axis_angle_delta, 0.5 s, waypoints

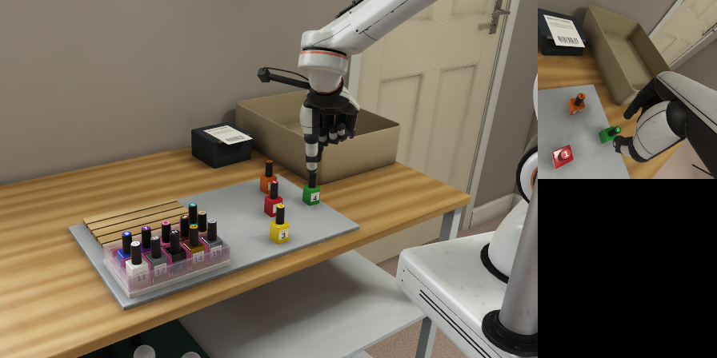R 508 189 118, -1 1 -100, 80 -60 -1, 22, tips 21 36 177, 21 98 179, 9 61 105, -14 57 94, -30 56 85. Camera -487 717 593, 83 -35 -43, -37 -93 4

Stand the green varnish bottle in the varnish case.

position: 0.0 0.0 -1.0; rotation: -0.72 -0.63 -0.29 0.3; gripper: 1.3; thumb: 0.0 0.5 0.0; index: 0.0 -0.7 0.0; middle: 0.0 0.0 0.0; ring: 0.0 0.0 0.0; little: 0.0 0.1 -0.1
